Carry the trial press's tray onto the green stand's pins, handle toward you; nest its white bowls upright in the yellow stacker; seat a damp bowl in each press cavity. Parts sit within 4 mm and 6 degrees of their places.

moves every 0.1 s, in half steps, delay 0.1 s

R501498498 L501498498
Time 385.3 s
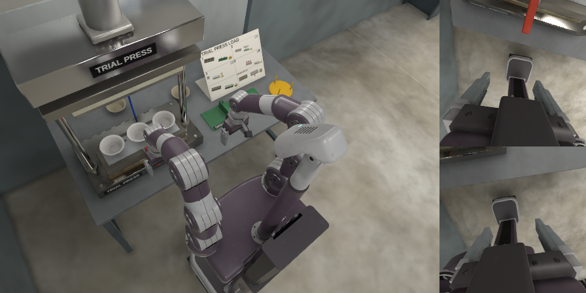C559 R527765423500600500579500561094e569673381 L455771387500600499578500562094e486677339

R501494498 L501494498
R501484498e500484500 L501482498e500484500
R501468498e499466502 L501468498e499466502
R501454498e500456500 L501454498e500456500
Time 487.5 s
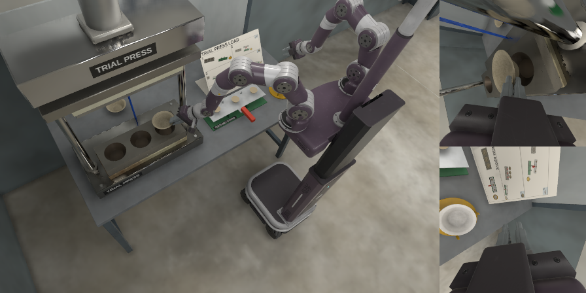C559 R607789587460571558460430558016e642682536 L455800464426566511566575491007e529700453

hold
L503498499
hold
L503506499499502497500
L503514499498502495500
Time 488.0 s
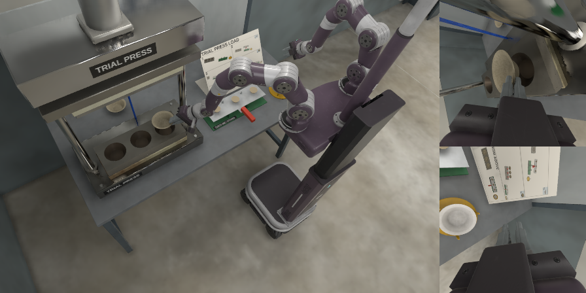C559 R607788587460571558460430558016e642682536 L455800465426566511566575491007e528701453

L503522499499500493500
L504526500499500493500
L504530500498502495500
L505530498
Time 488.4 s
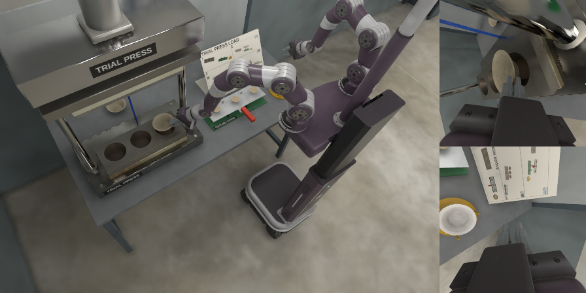C559 R607788587460571558460430558016e642682536 L455806465430570511570571490007e526705454

L504524497
L503518499
L503506499
hold
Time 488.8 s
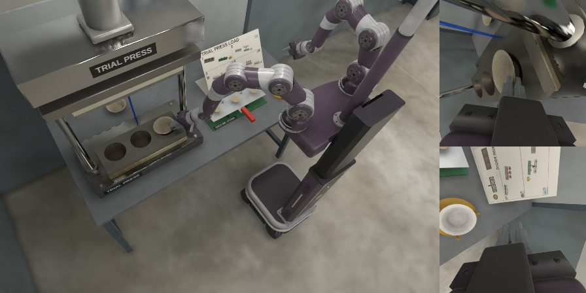C559 R607788587460571558460430558016e642682536 L455812464431571511570570489007e525708454

hold
hold
R512484495500502500500 L503498499500500500510
R524466492500504500500 L504498500500500500508
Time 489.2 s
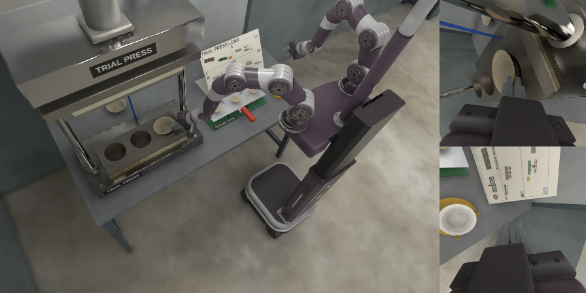C559 R607788587461571558460430559016e642682536 L455811464430571511570570489007e525708454

R542444505500508500500 L514496498
R555428523500514500500 L524494496502498501500
R564424537500520500500 L534482495
R568426543500522500500 L543470495
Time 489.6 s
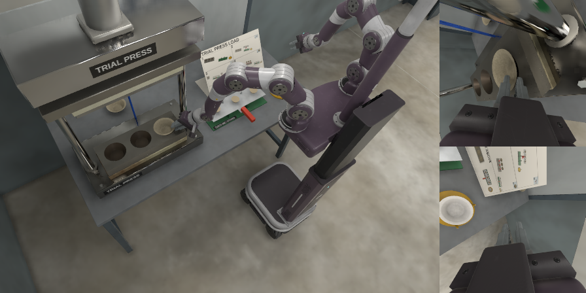C559 R616776590465571561464429561016e649673530 L459811464430571511570571490015e526707454

R567430545500520500500 L547454495
R564434541500520500500 L547440496
R553448533500516500500 L529428505500502500500
R538466521500512500500 L507426513498504499500
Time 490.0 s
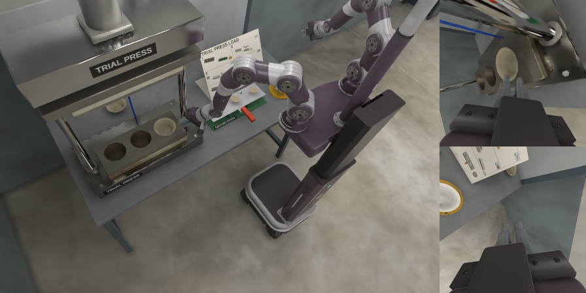C559 R630761599474571566475430566016e660664523 L468798463430570511570571490015e534694453

R521482513 L493438514498504499500
L488456514500504500500
L491476509
hold
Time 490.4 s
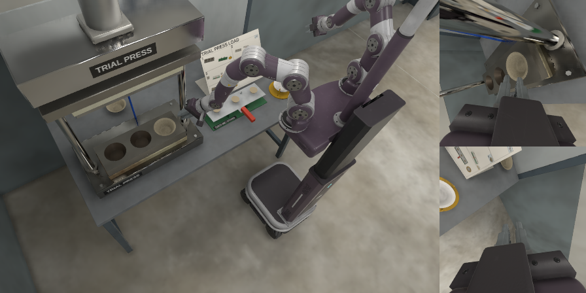C559 R633759600476571566476430567016e661663522 L467789466430571513570571488015e537687453

hold
hold
B503501503
B511504513
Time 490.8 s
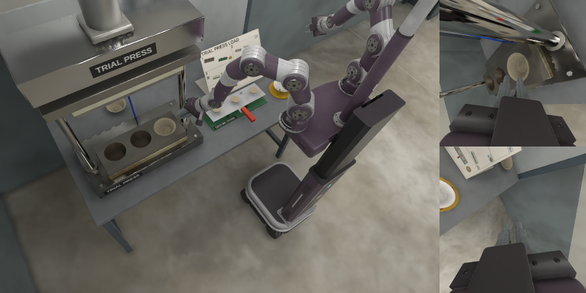C559 R633759600476571566476430567016e661663522 L466789466430571513570571488015e537687453

B522508528
B533512542
B543517554
B551520563
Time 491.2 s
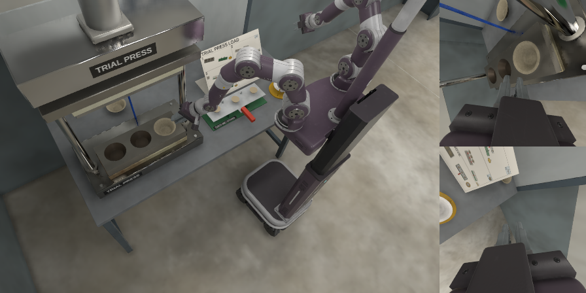C559 R611758605470571564470429564016e648663528 L458788456429570506570571494015e531687451

L496502500 B556522569
R499498497 B558524573
B558524573
B556523570
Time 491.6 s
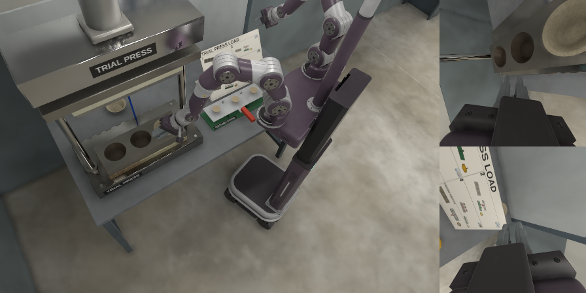C559 R557759610458571556457430557016e613663542 L439788432430571491570571509015e513686442

B551520564
B543517555
B534513543
B524509529
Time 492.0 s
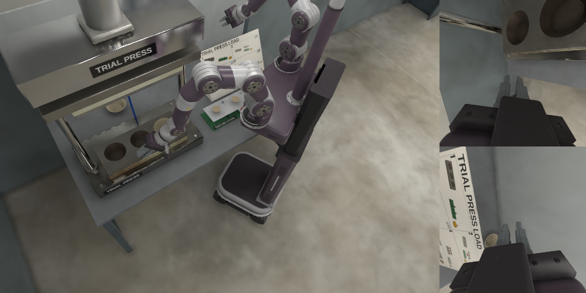C559 R508759603448571547447430547016e572663547 L426789406433571478567571522015e496686428

B512504515
hold
hold
hold
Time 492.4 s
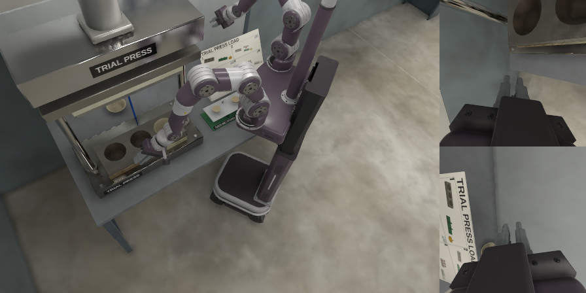C559 R503758601446571546446430546016e567663547 L426788402433571476566571524015e494686426

hold
hold
hold
hold
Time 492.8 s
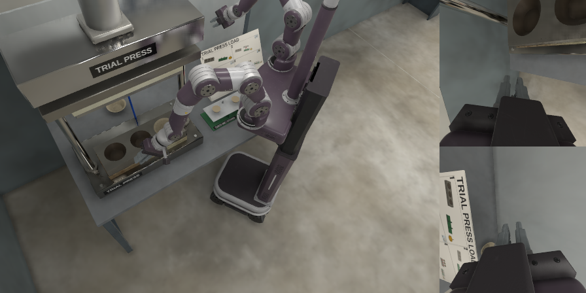C559 R503759602446571546446430546016e566663548 L426789402433571476567571524015e494686427

hold
hold
R514500503498502499510
R524506505497504496500
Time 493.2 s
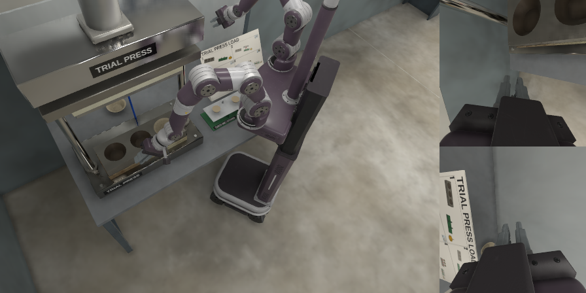C559 R503759602446571546446430546017e567663548 L426788402433571476566571524015e494686427

R536524518493510492500
R546544534487516487500
R550558552484518483500
R551566563484520483500
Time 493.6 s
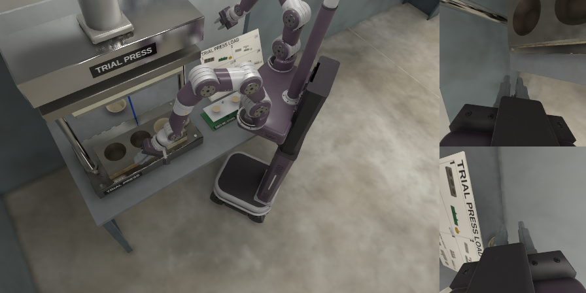C559 R511765606456578544445437556026e566664551 L426789402433571476566571524015e494686427

R553568569485522486500
R554566572486522488500
R556564571486522488500
R559564570487520491500e491542576 Le502500501
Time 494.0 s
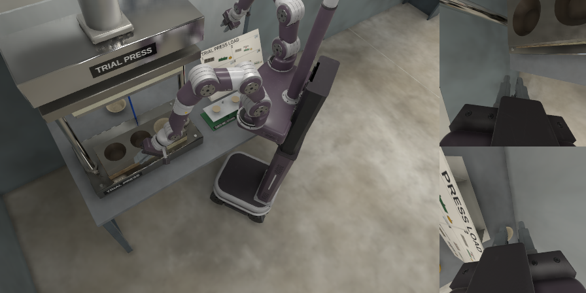C559 R522782622472588539450452572026e560674568 L426789402433571476566571524015e494686427

R562564569487520491500
R563566567487520491500
R565570562486520493500
R566570555486520493500
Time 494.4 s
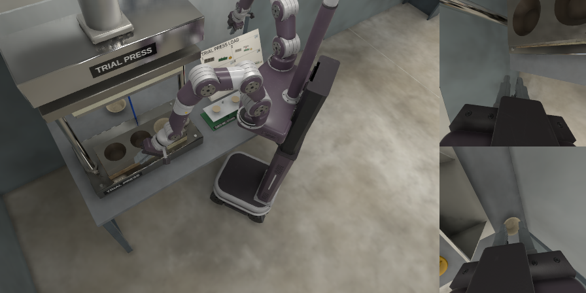C559 R532795634482593534457462582026e560682579 L426789402433571476566571524015e494687427

R566572546486518493500
R564576541486516493500
R562580533484516492500
R560584523483516494500
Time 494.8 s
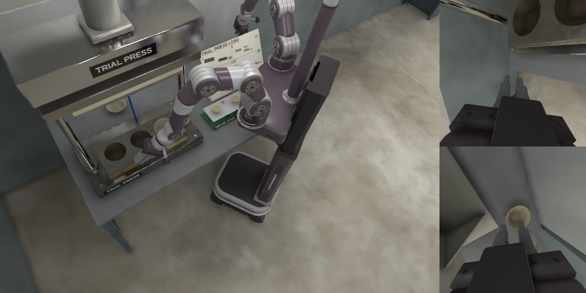C559 R545811644491597523467475591026e563696592 L426788402433571476566571524015e494686427

R554586513483514494500
R546584507483510494500
R530568502489506495500
R515546501498504499500
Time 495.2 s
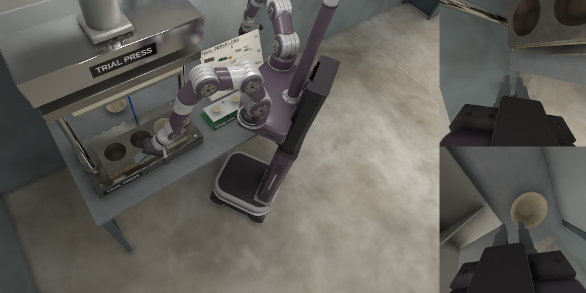C559 R556829647497599511474489596026e567713602 L426788402433571476566571524015e494686427

R507522499
hold
hold
hold
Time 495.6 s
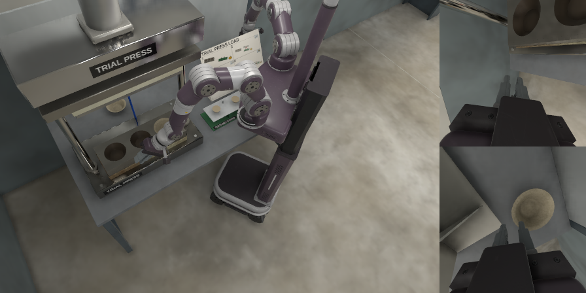C559 R557834647497599511475489596026e568719603 L426788402433571476566571524015e494686427

hold
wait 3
R499498497
hold
hold
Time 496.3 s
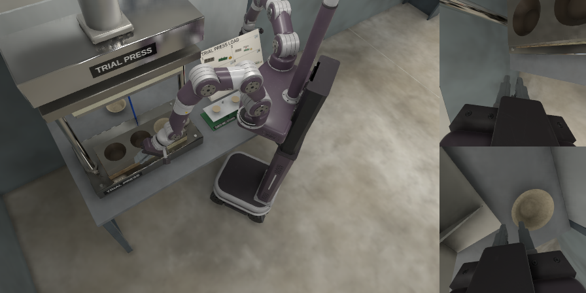C559 R557834647497599511475489596026e568719603 L426788402433571476566571524015e494686427

hold
R496512503500498500500e496512509 Le502500501
R492526507
R490538506500498500500
R490540506500498500500
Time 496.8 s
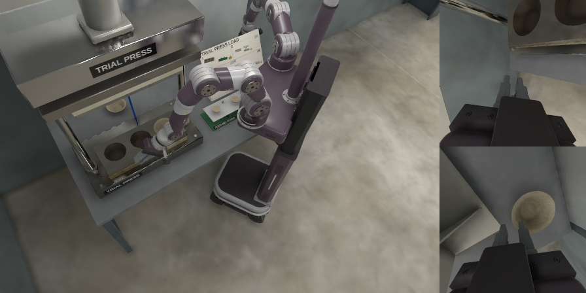C559 R555838648497599511474489596026e567724604 L426788402433571476566571524015e494687427

R494534504
R498524504
hold
R501502498
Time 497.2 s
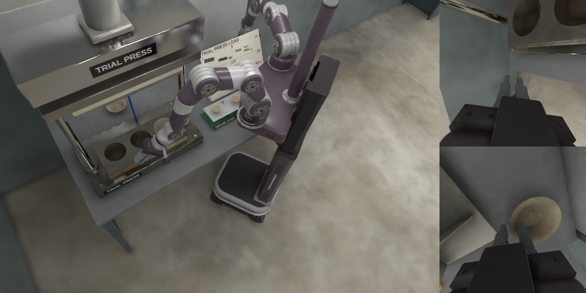C559 R554844649497599510474490596026e566730605 L426788402433571476566571524015e494687427

R501498498
hold
R501498498500500500474
hold
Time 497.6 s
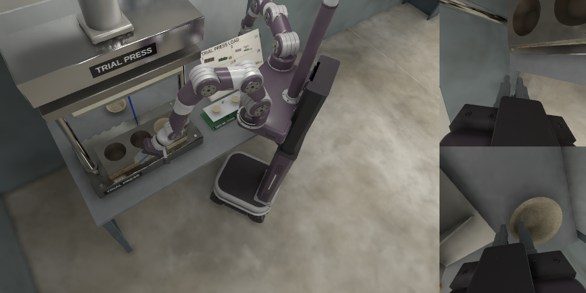C559 R554845649497599510474489596026e566731605 L426788402433571476566571524015e494687427

hold
hold
R504498497
R504490497502500501500
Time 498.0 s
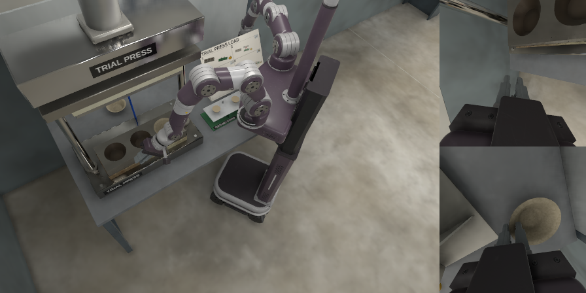C559 R554845649497599511474489596015e566731605 L426788402433571476566571524015e494687427

R501476498504500500500
R501460498506500501500
R501450498508500502500
R501446498510500503500
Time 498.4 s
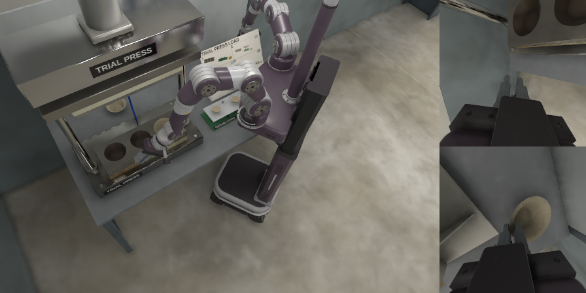C559 R554839649496599516474484595011e566725604 L426788402433571476566571524015e494687427

R501448498510498503500
R501460498505498503500
R501472498504500502500
R502484501
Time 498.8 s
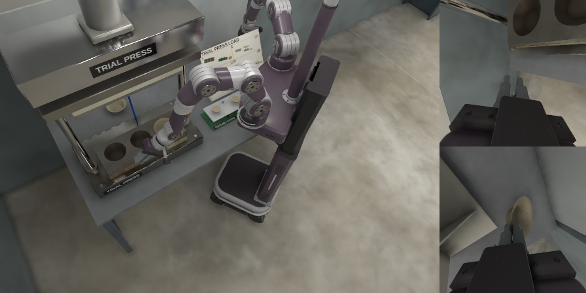C559 R554829649494597522474477594008e567713602 L426788402433571476566571524015e494687427

hold
hold
hold
R487482489500496500500 L517490493500498500500
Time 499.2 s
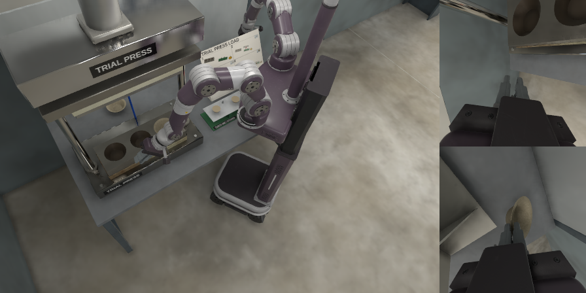C559 R554828649494597522474477594008e567713602 L426788402433571476566571524015e494687427

R470466480502492501500 L534482481500494500500
R449448468504486502500 L550482458500488500500
R433440455505482503500 L562488435500482500500
R423436448505478503500 L571494421500476500500
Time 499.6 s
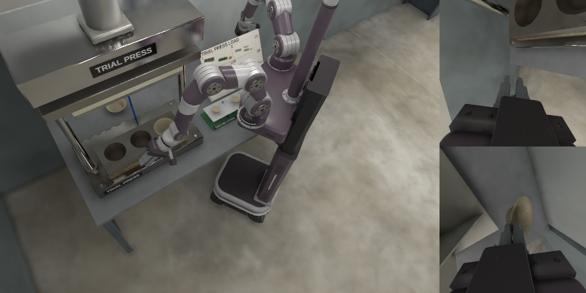C559 R544818643491597525465474590008e561703596 L436785394435570471564571529015e500682424

R420436445505476503500 L572500418500474500500
R419436442505476503500 L576502419500474500500
R420436440504476504500 L579504423501474498500
R423436439504476504500 L582504425498474499500
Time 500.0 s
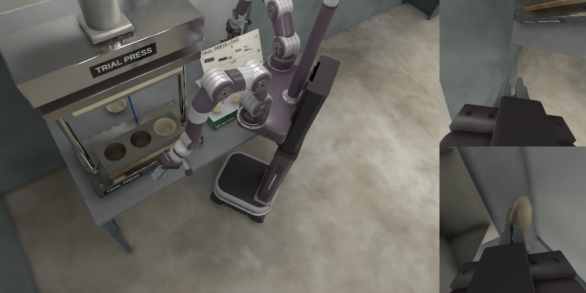C559 R527805631485595527451469581008e554691585 L452786378442571460558571541015e507681417

R425438436504476504500 L587506429498472499500
R424438433504476504500 L587506434500472500500
R426440429504476504500 L582506443500474500500
R430442425504474504500 L566504457498480499500
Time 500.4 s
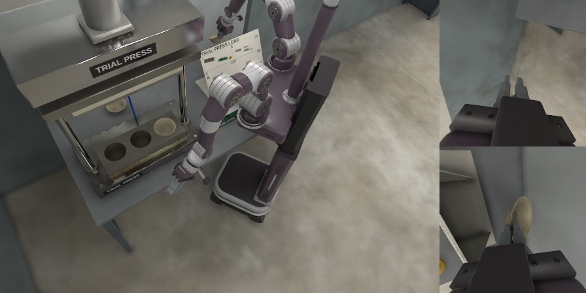C559 R511792618477593528438464570008e549680572 L469787364450571450549571551015e513681410

R432444421504474506500 L547502472499486497500
R432448417504474506500 L527502487
R434452413504472506500 L509500496500496500500
R436456408504472506500
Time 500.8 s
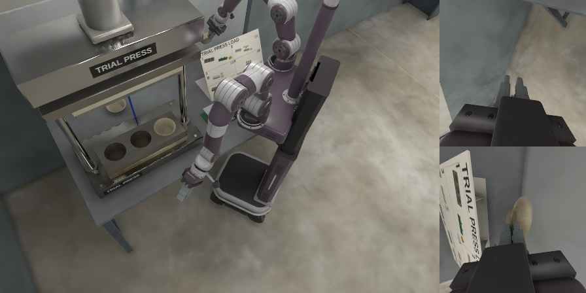C559 R496780601468591526427459555008e548673560 L475788361454571447546570554015e516682408

R442462402503472508500
R450472394503472508500
R457482389503470508500
R466494385503470508500
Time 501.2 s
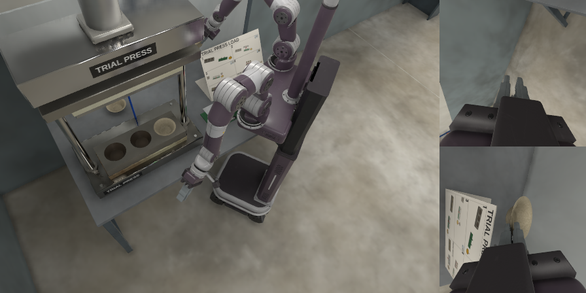C559 R486774582460589522421454541008e548669551 L475788361454571446546570554015e516682408

R474506382502470510500
R487522379502470510500
R497532385502472510500
R506532411501480507500
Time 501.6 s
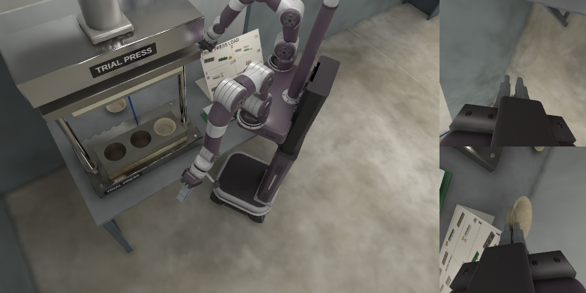C559 R482778556449585513417448519008e548671539 L475788360454571446546570554015e516682408

R508526439500486504500
R510522453498488504500
R512522459498488504500
R513524457498488504500
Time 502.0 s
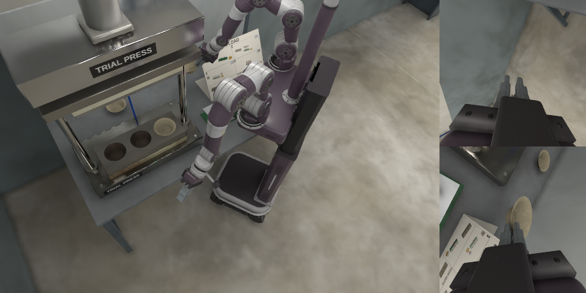C559 R483783546446584509417446513008e547673536 L475788360454571446546570554015e516682408

R522538442499484506500
R534558428500480509500
R542568425502478510500
R546568431500478509500
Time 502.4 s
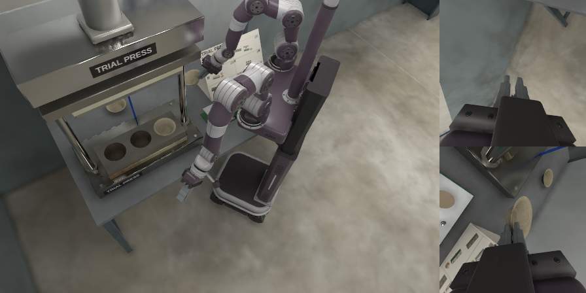C559 R489794530441581501419441500008e542681530 L475788360454571446546570554015e516682408

R540556451499482506500
R530540470498488504500
R517520488
R508506497
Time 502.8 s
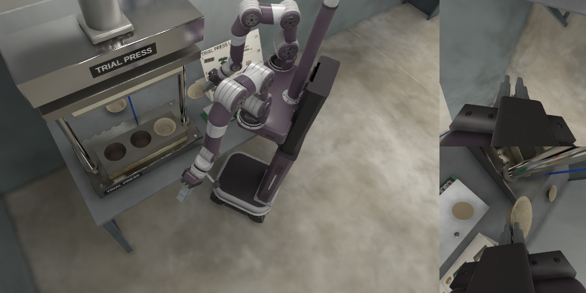C559 R495803523439579496421439493008e539689526 L475788360454571446546570554015e516681408

hold
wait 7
R501500503
hold
hold
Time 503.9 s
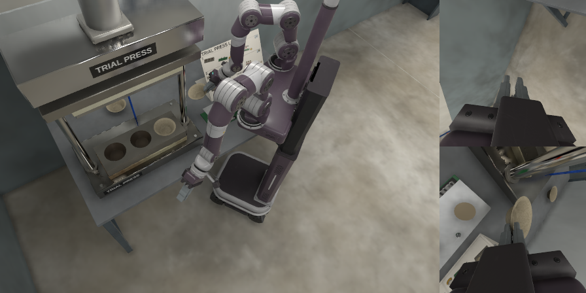C559 R495804523439579496421439493008e538690526 L475788360454571446546570554015e516682408

hold
B499502497
B494508487
B488518472
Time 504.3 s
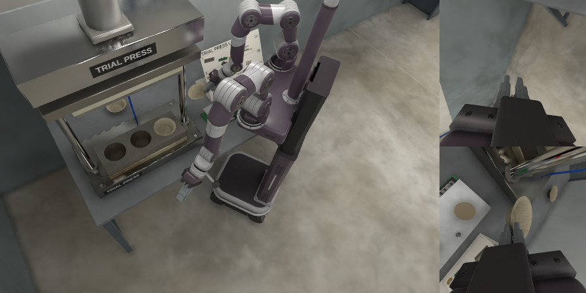C559 R495804523439579496421439494008e538690526 L474788361454571447546571554015e515682408

B483527458
B479535447
L501502494 B475541437
B472545430
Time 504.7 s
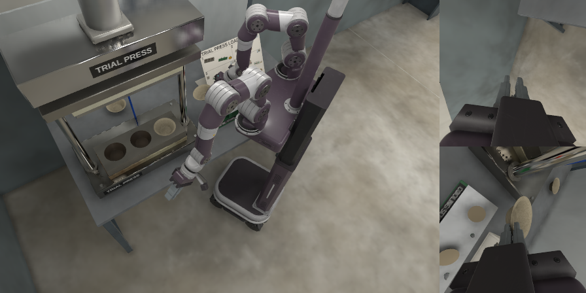C559 R503804519439579504421438505008e545690518 L461788361447571453553571547015e509682404

B471547427
B471547427
B473546430
B475542436
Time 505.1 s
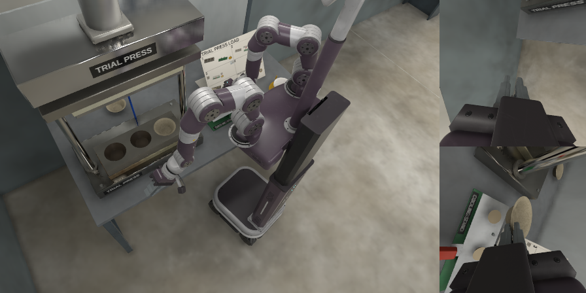C559 R515804511441579517424438521008e555690501 L439788366438571466562570535015e495682398

B478535446
R502500505 B483527457
B488519471
B494509486
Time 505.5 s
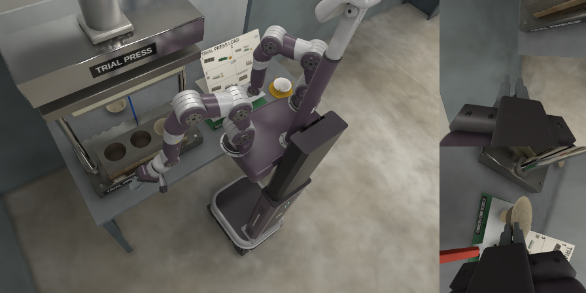C559 R521803503444579527428438533008e561690486 L424788372434571476567570525015e483681395

hold
hold
hold
hold
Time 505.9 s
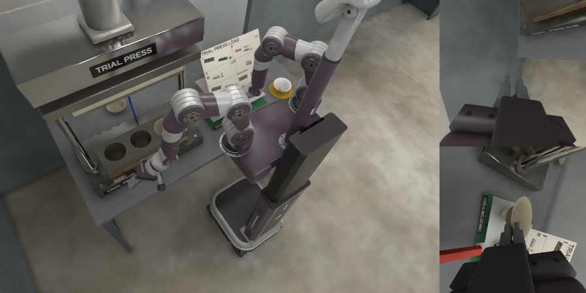C559 R522804504445579527429439534008e561690485 L424788374434571476567571524015e483681395

hold
hold
hold
hold
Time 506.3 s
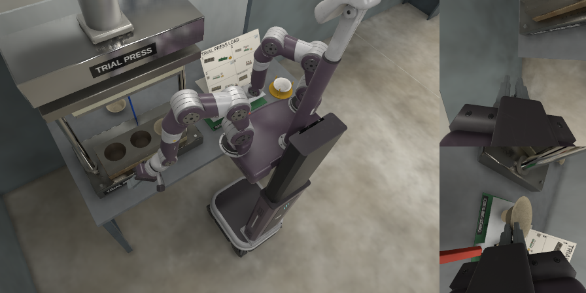C559 R522804504445579527429439533008e561690485 L423788373434571476567570524015e482681395

hold
R493490492501496503500
R480484477501490503500
R463490453502482505500
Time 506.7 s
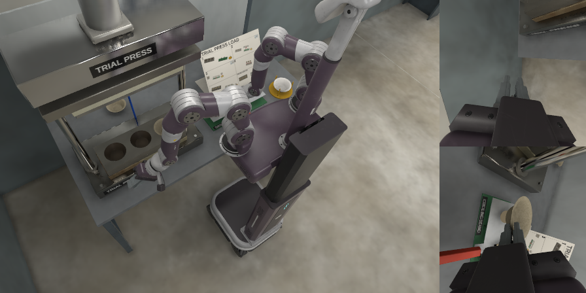C559 R520802503443578526429438532008e561689484 L424788373434571476567570524015e482681395

R448498429503474508500
R438500413502470510500
R436496408502468510500
R434494409500470509500
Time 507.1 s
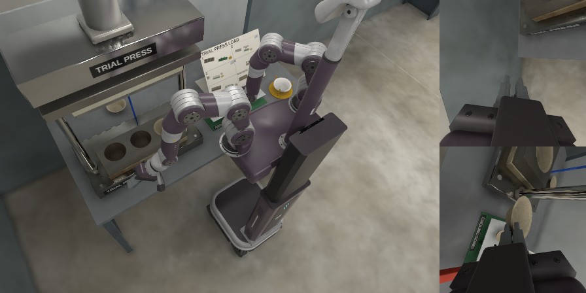C559 R508802487436575517427434517008e557690476 L424788373434571476567570524015e482681395

R429490413500472509500
R427488419498474508500
R421486425498476508500
R416486431499480506500
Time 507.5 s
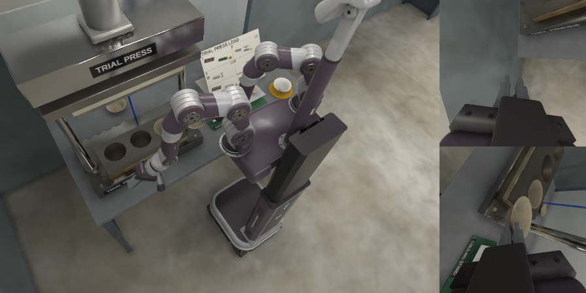C559 R490800467429570502430429501008e551693465 L424788373434571476567570524015e483681395

R411486436499484506500
R408488443499488506500
R404488450499490506500
R402490460499492506500
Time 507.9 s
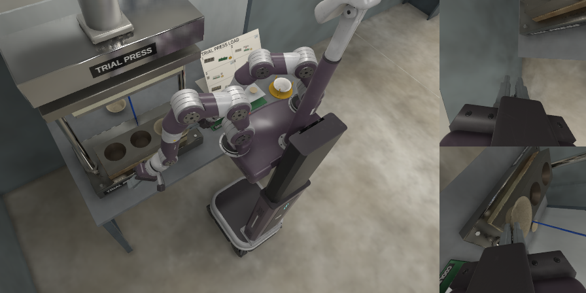C559 R470798455427568496433426495008e545698459 L424788373434571476567570524015e483681395

R400492468499494506500
R397494473499496506500
R396496479499498506500
R397502487499498506500
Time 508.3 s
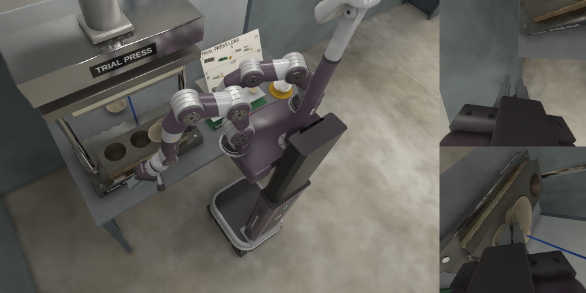C559 R447797448425565493435424493008e537708457 L424788373434571476567570524015e483681395

R403506494499500506500
R428510502499502506500
R457514505
R482508504
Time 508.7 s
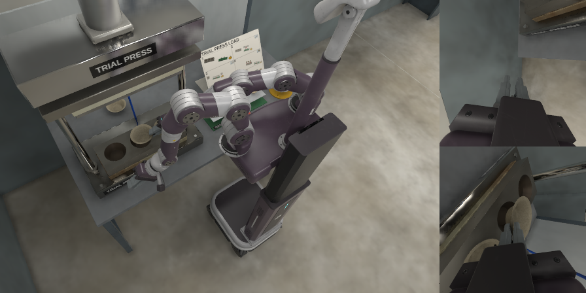C559 R431799448423563493437423493007e531719457 L423788373434571476567570524015e483681395

hold
R503498504
hold
R501500503
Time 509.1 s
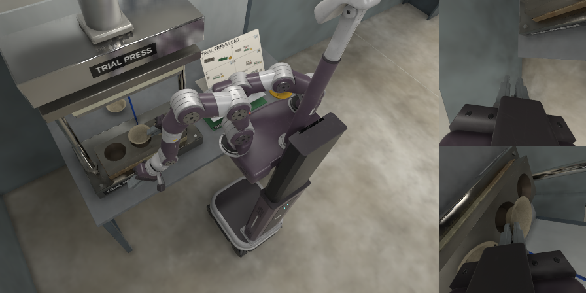C559 R430800448422563493438422493008e530722457 L424788373434571476567570524015e483681395

R495508506500502496500
R492520512499502493500
R492534512501502494500e497552505 Le496502498
R496540509500500496500e502562505 Le495502497
